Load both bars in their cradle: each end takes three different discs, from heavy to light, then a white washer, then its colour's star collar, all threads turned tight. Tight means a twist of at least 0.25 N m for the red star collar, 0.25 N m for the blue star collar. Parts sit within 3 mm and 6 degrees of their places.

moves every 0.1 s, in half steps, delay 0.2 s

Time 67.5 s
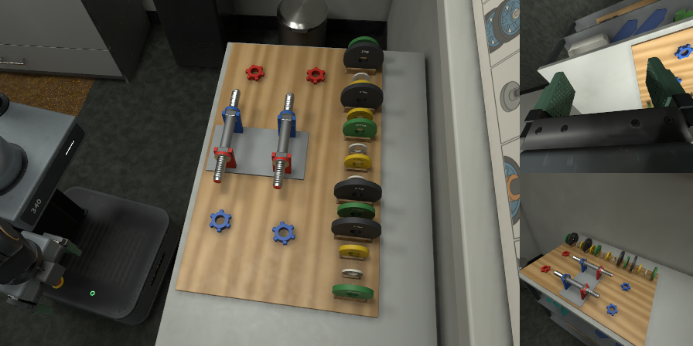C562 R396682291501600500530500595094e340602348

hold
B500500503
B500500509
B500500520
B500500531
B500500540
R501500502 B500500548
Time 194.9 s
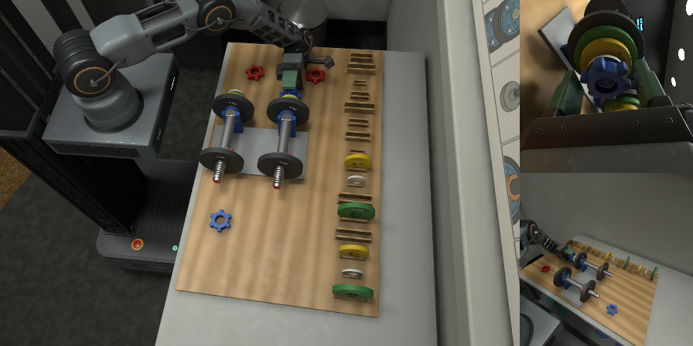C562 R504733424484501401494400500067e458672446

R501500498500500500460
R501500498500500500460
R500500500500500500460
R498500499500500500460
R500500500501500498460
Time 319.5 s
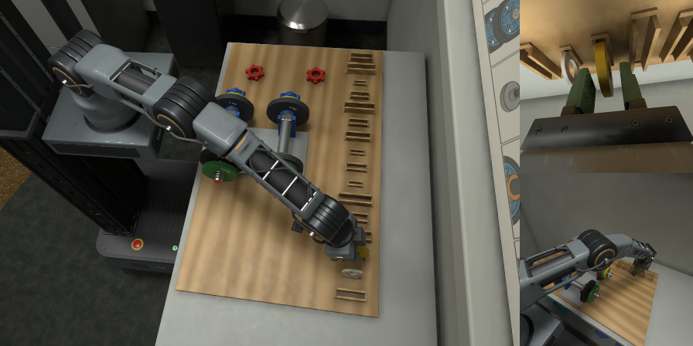C562 R536741319537593495515499599034e453663366

hold
hold
hold
hold
hold
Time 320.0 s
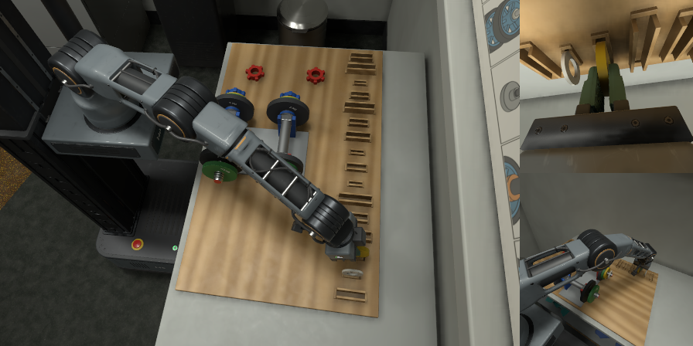C562 R536741319537593495515499599010e453663366

R500498500
R500490500501500502500
R498478499501500504500
R493466502500500508500
R481460509501500511500
R454462520501500511500
R425468534502500509500
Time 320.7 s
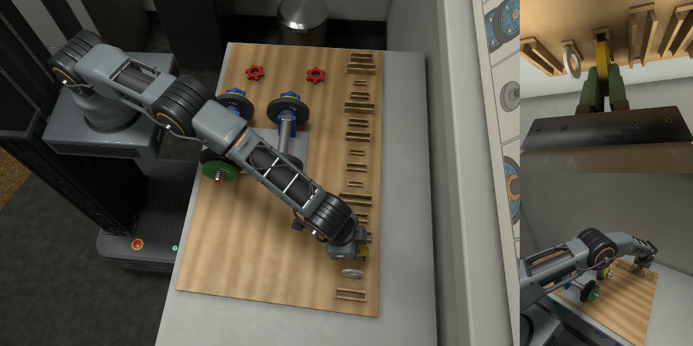C562 R535737319534594495515500599010e453661366

R398476547503500511500
R386482553502500513500
R379488555504500516500
R378490557504500516500
R378492559503500518500
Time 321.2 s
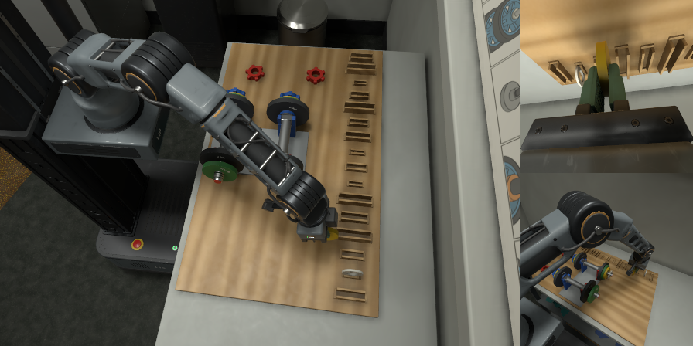C562 R516731328525597496516500599010e445636371

R378494559503500518500
R380496558503500518500
R380496558503500518500
R387496556502500515500
R394496554502500513500
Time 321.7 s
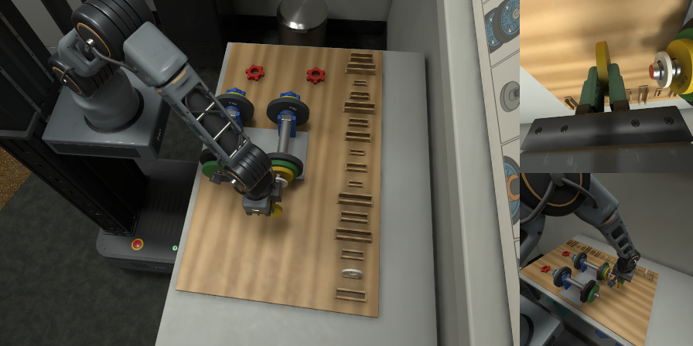C562 R484729343511599498516500599010e432617378

R416498544502500509500
R438498533502500507500
R457498525
R470498518
R484500510499500502500
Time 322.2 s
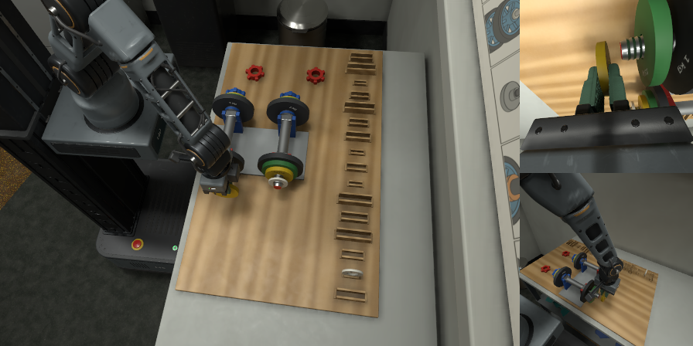C562 R461728356502600500516500599010e422608385

hold
hold
R500498500
hold
R501500504
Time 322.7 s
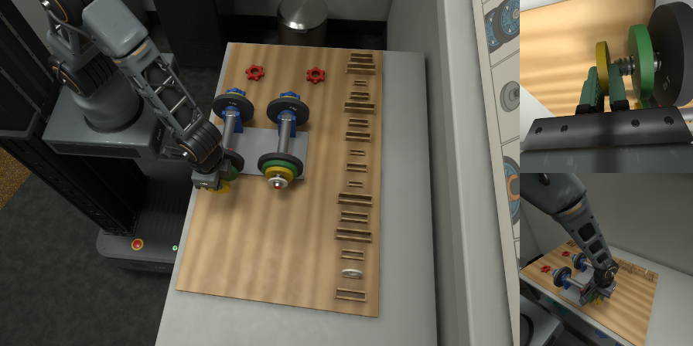C562 R457729358500600500516500599010e420607386

R504502507
R503502509
R502500509
R501498511
R503498511
R503498511
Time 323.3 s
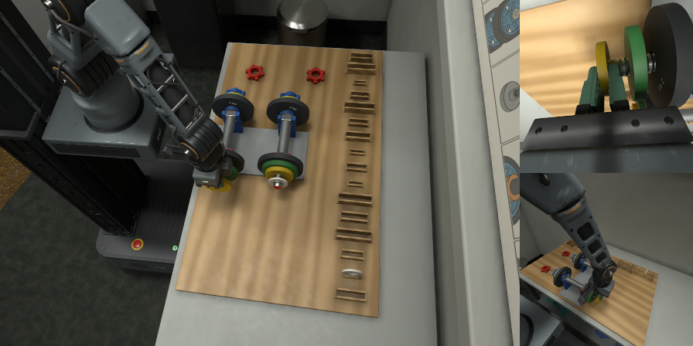C562 R457729360500600500516500599010e421607387

R501498511
R501498511
R501498511
R501500511
R501500511
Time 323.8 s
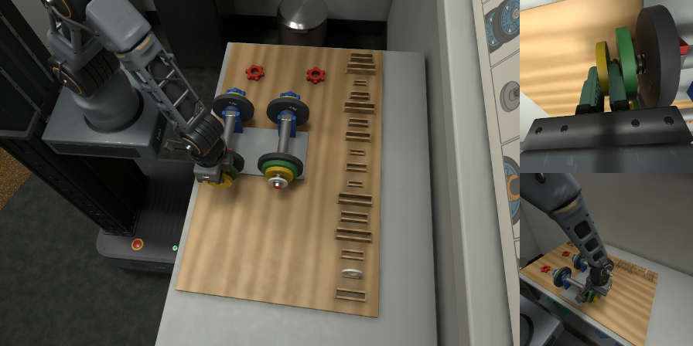C562 R458729363500600500516500599010e421607388

R501498511
R503500511500500500510
R502500507500500500506
hold
hold
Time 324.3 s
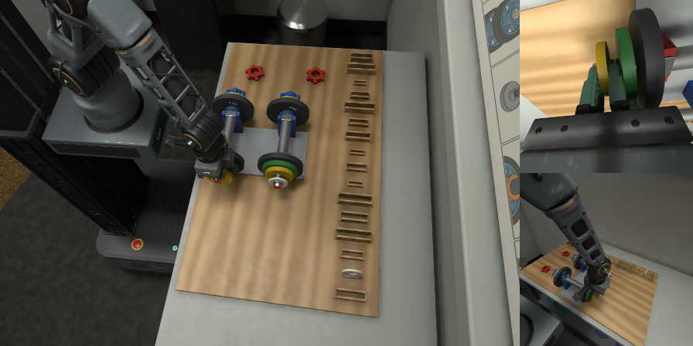C562 R458729365500600500516500599010e421606389

hold
R499500502
hold
hold
R500490500501500498500
R500480500501500496500
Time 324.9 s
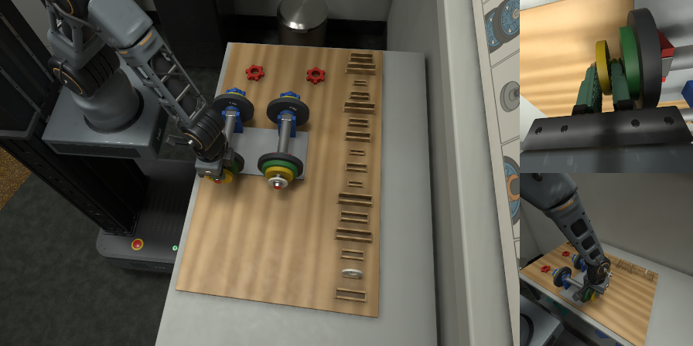C562 R458729366500600500516500599016e421606389

R504470499498500491500
R510466495498500487513
R529474480498500485500
R550490461498500487500
R574504441498500487500
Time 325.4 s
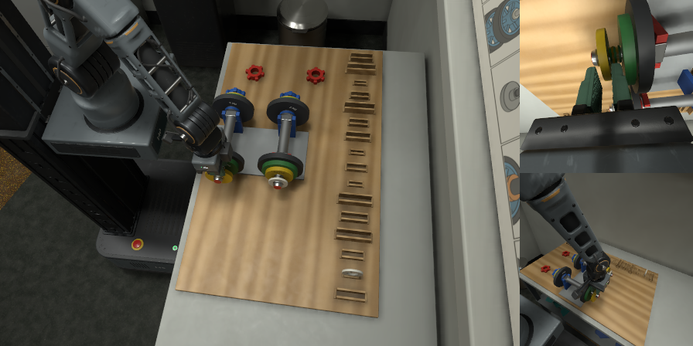C562 R460723365508600499516500599016e416604392

R588512429498500485500
R597518423497500482500
R597522423498500480500
R599524421498500480500
R597524421497500482500
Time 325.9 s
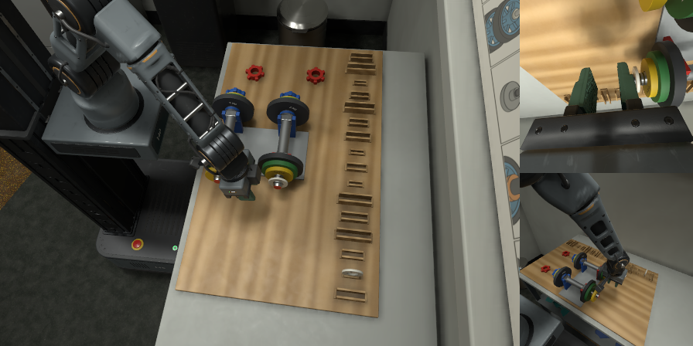C562 R480725348521598497515500599029e424610384

R597524421496500484500
R599524421496500484500
R597526423498500485500
R597526423498500487500
R597528423497502489500
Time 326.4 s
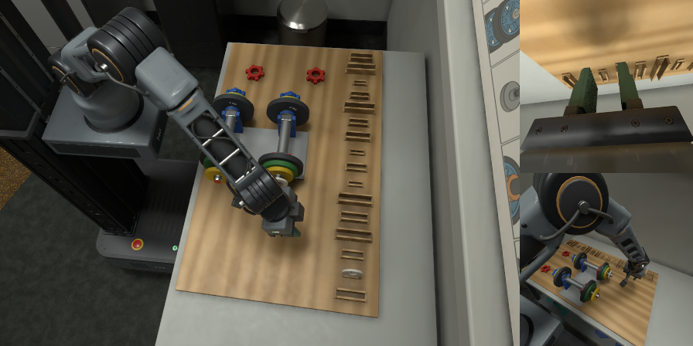C562 R505731328534594495515499599029e437626371

R593530426497502491500
R579530438498500493500
R562528454498500493500
R544528472498500491500
R529526486498500487500
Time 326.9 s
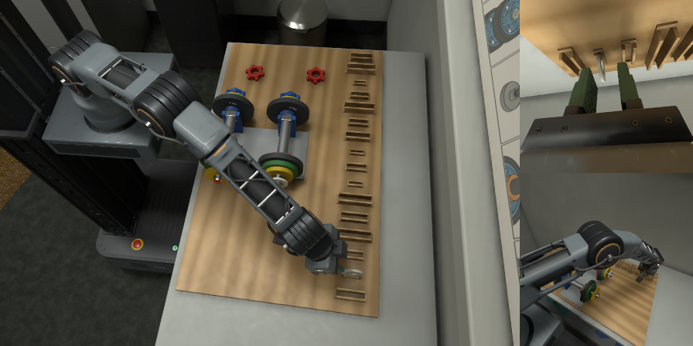C562 R527738310541591494515499599029e447654362

R521522494498500487500
R513514498497502489500
R506510500
hold
hold
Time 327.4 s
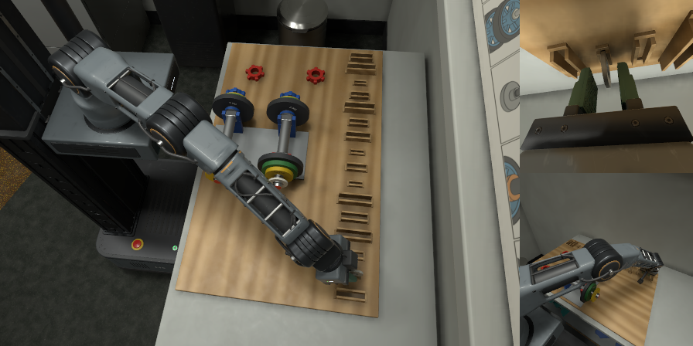C562 R534744307549587493516500599029e449667360

R500500500500500500471
hold
hold
hold
hold
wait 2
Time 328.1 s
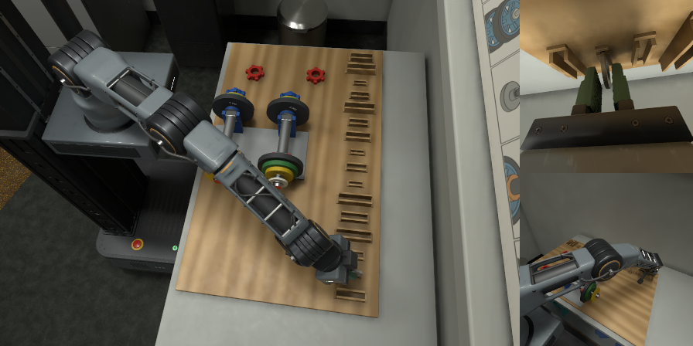C562 R534744307550586492516500599012e449667360

hold
R500498500
R500490500501498504500
R500482500502498507500
R495476503502500513500
R485474508503502518500
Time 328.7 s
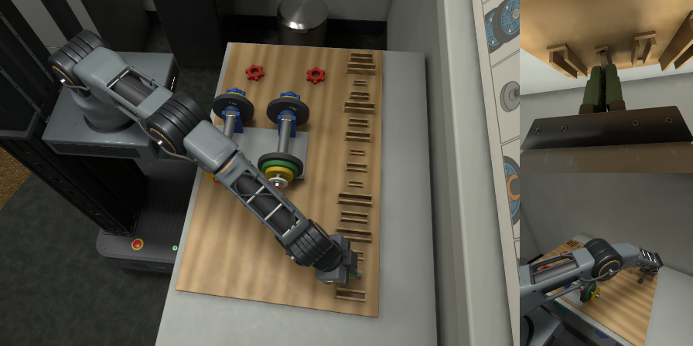C562 R534743307549587493515500599005e449667360

R463474524503500524500
R438476540505500526500
R415476552504500528500
R402480560503500530500
R396484567504500528500
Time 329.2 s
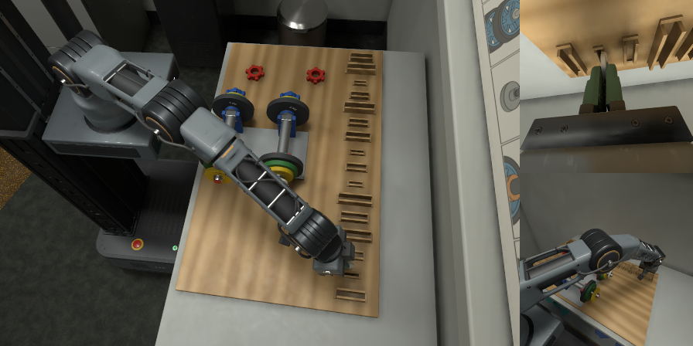C562 R527737311534594495515499599005e449657362

R396486569505500526500
R396488569504500520500
R395488571503498518500
R395488571502498513500
R395488571503500511500
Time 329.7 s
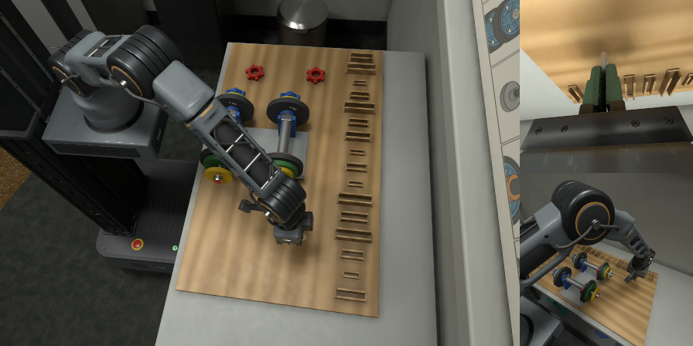C562 R501733328512599498516500599005e441632370

R395490571503502509500
R398490569502500509500
R405492565502500507500
R416492558
R432496546501500504500
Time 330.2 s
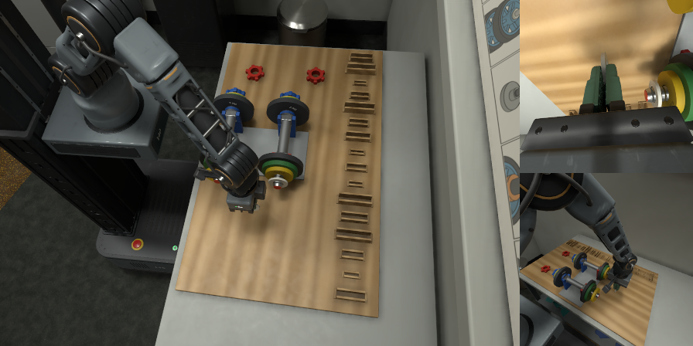C562 R474730346503600499516500599005e429615379

R448496534
R465498525
R476500518
R489500509
R497500503
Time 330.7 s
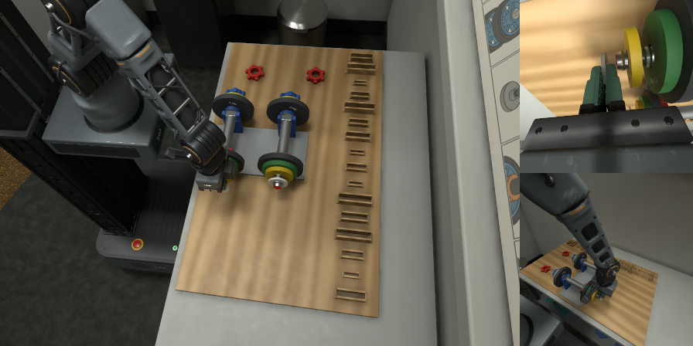C562 R459729357500600500515500599005e421608386

hold
hold
R499500502
R500500506
R503502509
R503502511
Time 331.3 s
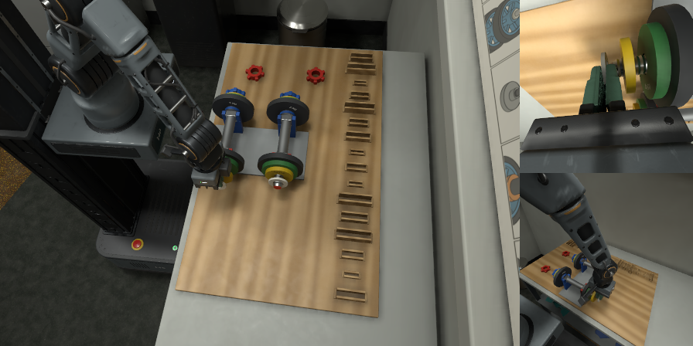C562 R456729359500600500516500599005e420607386

R501500511
R501498511
R501500511
R502500513502500501500
R502498515
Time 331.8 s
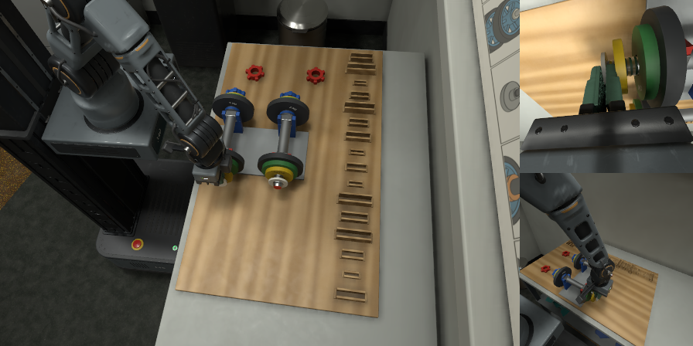C562 R457729361500600499516501599005e420607388

R503500511
R502500509500500500510
R502500507500500500507
hold
R500500500
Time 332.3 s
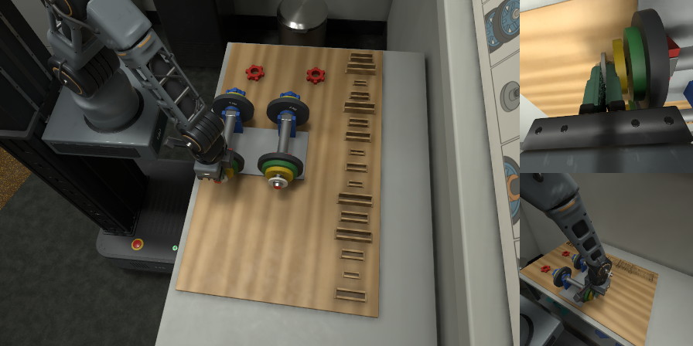C562 R457729364500600500516500599005e421606389

hold
hold
hold
hold
hold
R500490500500496500500
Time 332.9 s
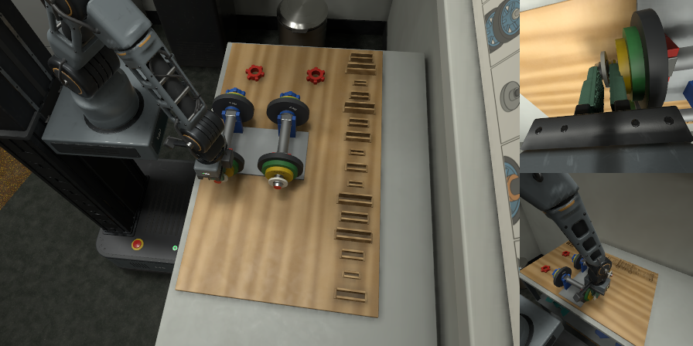C562 R458729364500600500516500599011e421606389

R500482500500490500500
R500476494500488500500
R503474484500488500540
R504472459500492500540
R508474438500496500540
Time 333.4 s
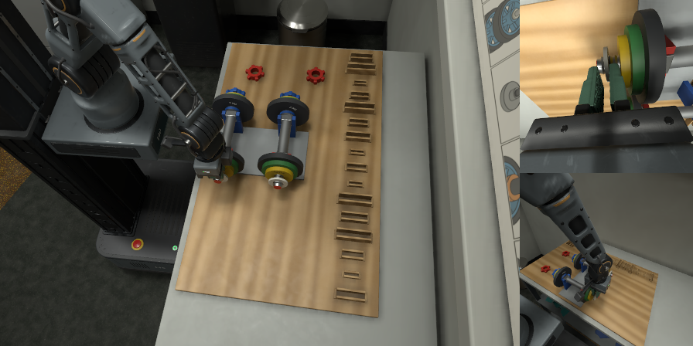C562 R457725364500600500509500600012e419605390

R514478439500498500540
R522484461500498500540
R540486500500500500540
R559486534500498500540
R572486566500498500533
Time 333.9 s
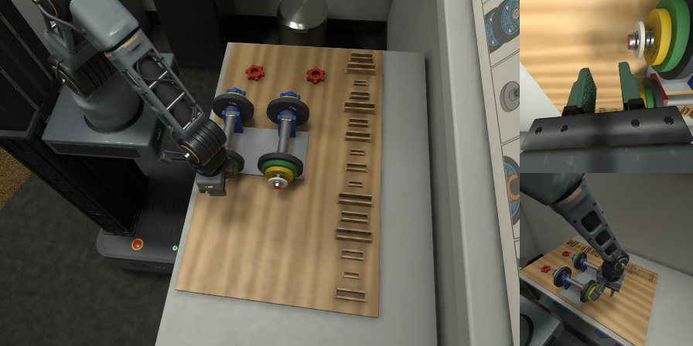C562 R461720352500600500506500600037e417605387

R577488584500496500500
R579490593500496500500
R577492598500496500500
R576494602501494498500
R574494602501494498500
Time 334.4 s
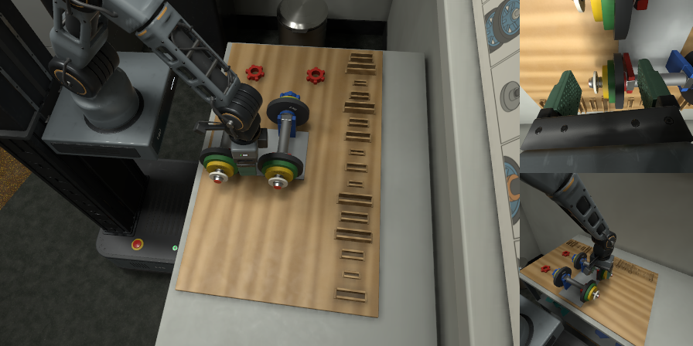C562 R480716371500600500503500600074e424607394

R573496604502492499500
R571498603502492501500
R571502605502492501500
R569504604501490498500
R566510606501488498500
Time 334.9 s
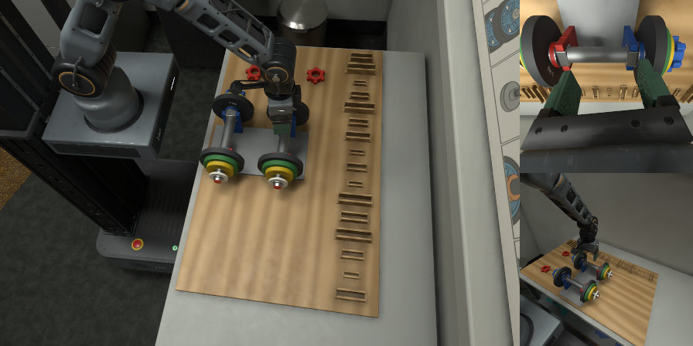C562 R499715398499600500497500600074e433611404

R564514607501488498500
R560524606502486501500
R554532606502484501500
R546546604501482498500
R536558603501480498500
